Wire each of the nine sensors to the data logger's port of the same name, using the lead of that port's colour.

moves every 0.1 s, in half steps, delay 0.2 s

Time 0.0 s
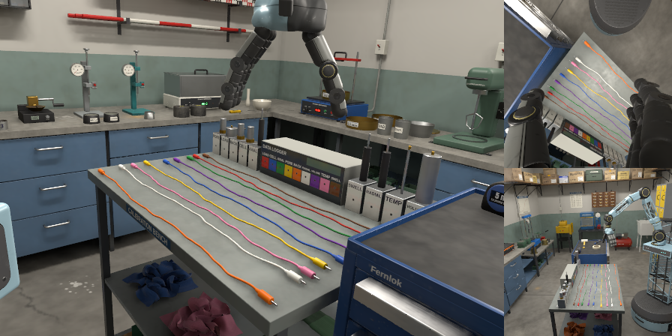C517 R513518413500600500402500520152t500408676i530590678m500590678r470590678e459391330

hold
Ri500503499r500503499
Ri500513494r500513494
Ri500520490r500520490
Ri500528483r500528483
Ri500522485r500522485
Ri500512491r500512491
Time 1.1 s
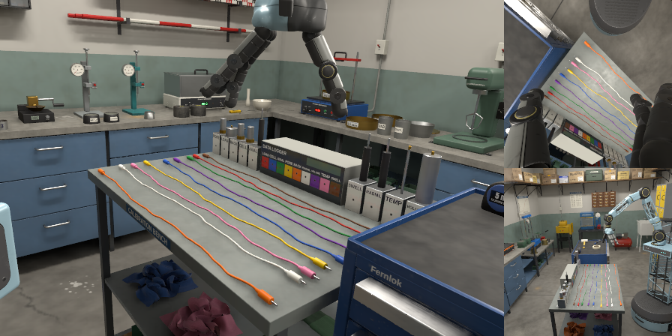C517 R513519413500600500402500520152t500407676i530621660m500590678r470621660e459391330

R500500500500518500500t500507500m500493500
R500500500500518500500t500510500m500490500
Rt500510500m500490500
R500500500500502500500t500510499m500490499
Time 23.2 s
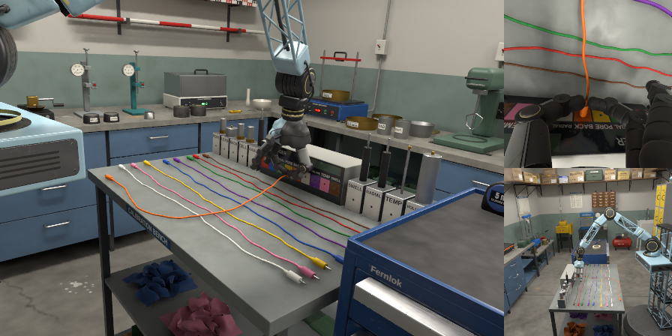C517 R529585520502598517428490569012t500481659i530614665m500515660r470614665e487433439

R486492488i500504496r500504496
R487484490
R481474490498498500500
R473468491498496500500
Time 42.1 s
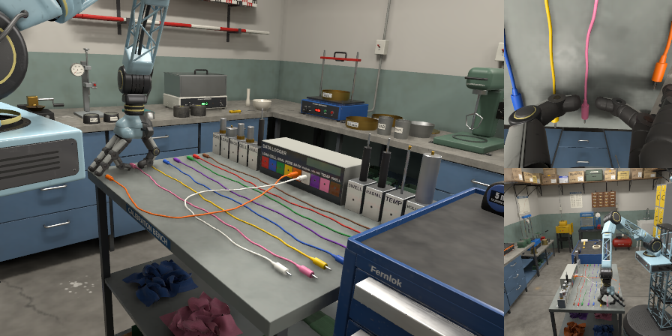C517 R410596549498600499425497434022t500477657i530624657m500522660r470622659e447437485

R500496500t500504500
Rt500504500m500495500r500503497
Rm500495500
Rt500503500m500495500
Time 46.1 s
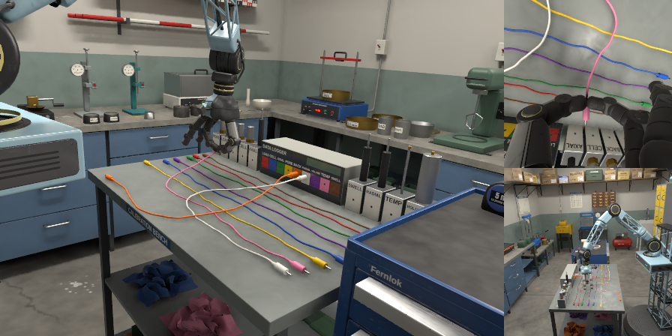C517 R481575536493600506424491565000t500486658i530610668m500508660r470610668e467423455

R590508410500506504500
R588506411500504504500
R590508410500504504500
R590508410
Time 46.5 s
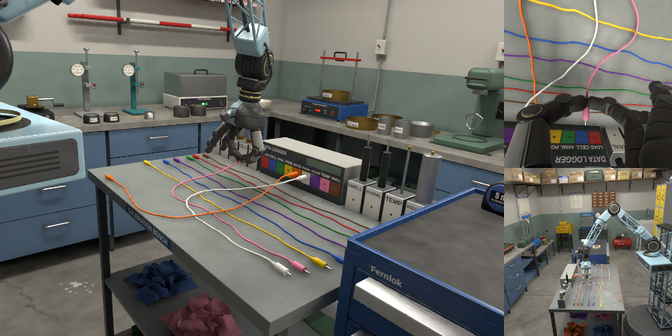C517 R500577517491599506429489569000t500486658i530610668m500508660r470610668e477423441

R590508412500504502500
R588506413500504504500
R587510417498504504500
R583516436501502506500
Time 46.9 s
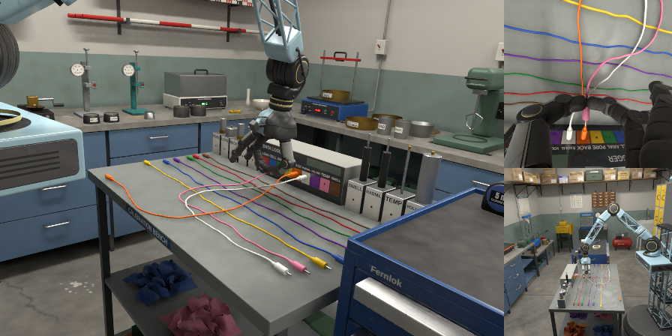C517 R519579499488599507430487571000t500486658i530610668m500508660r470610668e486425427

R574522461501502508500
R563524488501502508500
R549524508501500508500
R530520516501498506500
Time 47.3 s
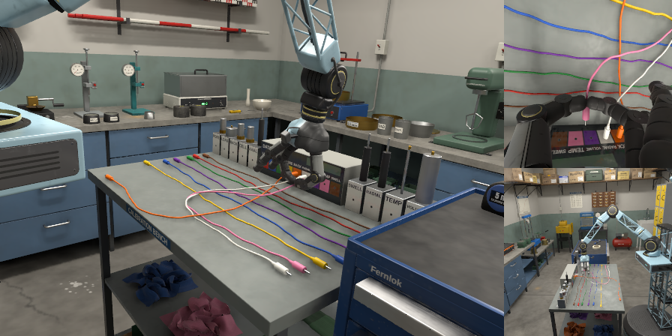C517 R535583489483598508433483572000t500486658i530610668m500508660r470610668e495434419

R520514514500500504500
R509506509
hold
hold
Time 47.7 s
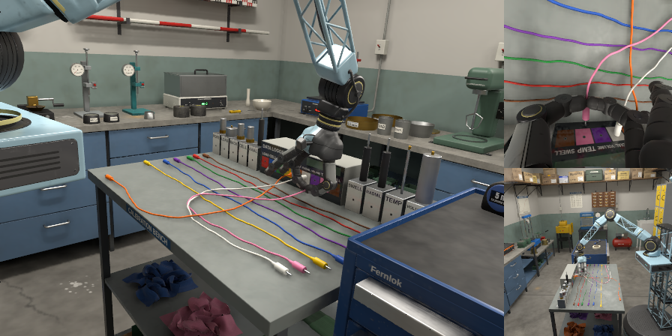C517 R540586492479597508433480571000t500486658i530610668m500508660r470610668e500441420

hold
R507496507
R516494514
R520494518
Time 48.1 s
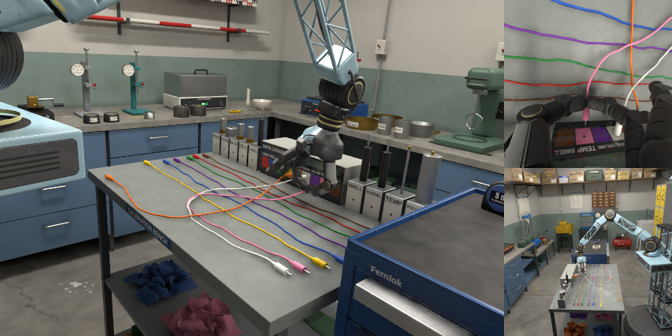C517 R540586492480598508433480571000t500486658i530610668m500508660r470610668e500441420

R518496516
R514500512
R509506509
R507508507
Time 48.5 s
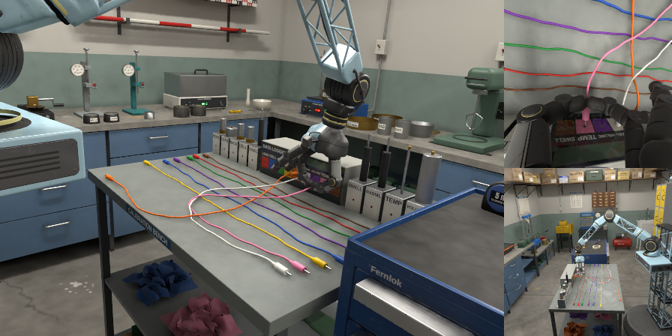C517 R544585496479598508433480571000t500486658i530610668m500508660r470610668e501443422

R505508505
R503504506
R504502503504498498500
R502498504509498491500
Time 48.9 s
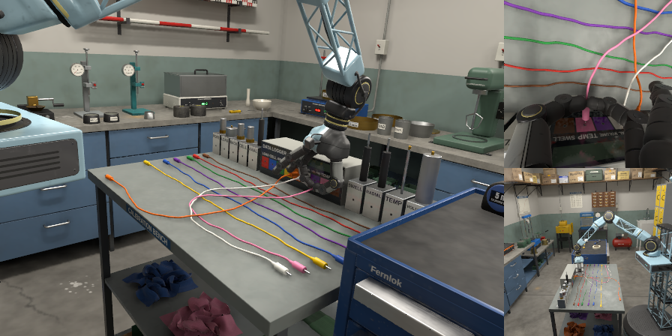C517 R545586497479598508433480571000t500486658i530610668m500508660r470610668e502445423

R500494504516498482500
R498490504521498475500
R500490504521498477500
R502494504514500486500
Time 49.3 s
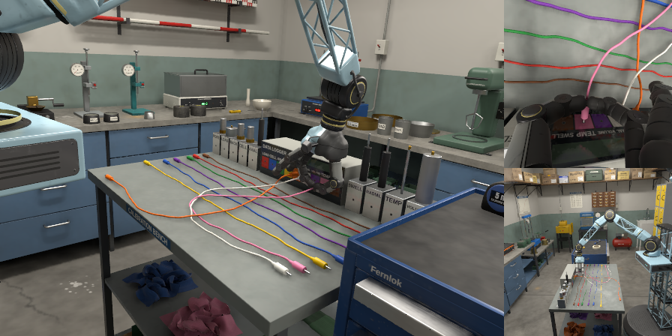C517 R545586498490598518430480568000t500485658i530610668m500508660r470610668e499440418

R502498504505500495500
hold
hold
hold
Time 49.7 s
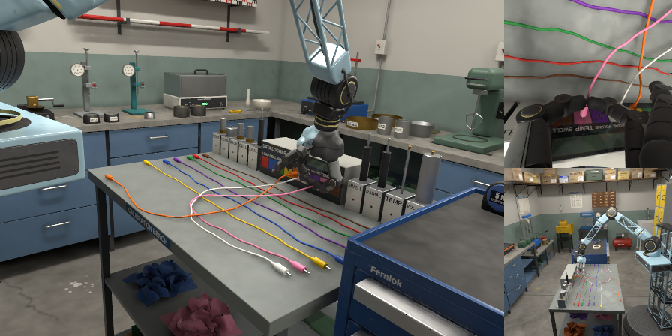C517 R545585498496597524428481567000t500485658i530610668m500508659r470610668e498437416

R504498503
R507498507
R509498509
R511498511
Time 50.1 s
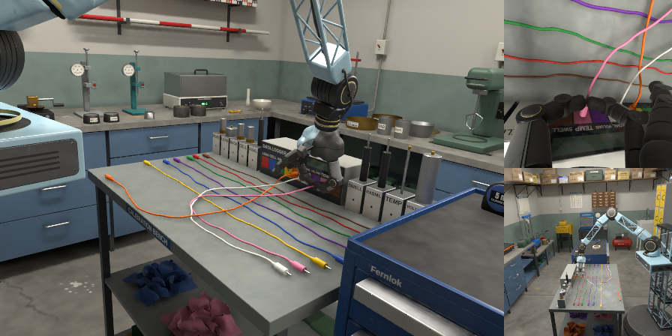C517 R546585498496597524428481567000t500485658i530610668m500508659r470610668e499438416

R514498512
R514498514
R514498512
R514496512
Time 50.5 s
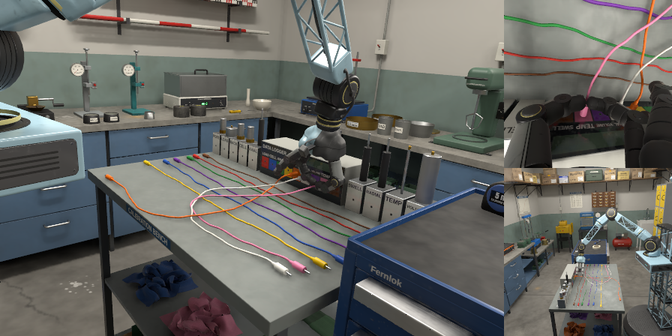C517 R547585499495597523429480567000t500485658i530610668m500508659r470610668e499439416

R514496514
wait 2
R509496511t500502499i500502499m500499500r500502499
R505496505t500498499i500507495m500505500r500507495
R498496498t500493500i500512491m500512501r500512491
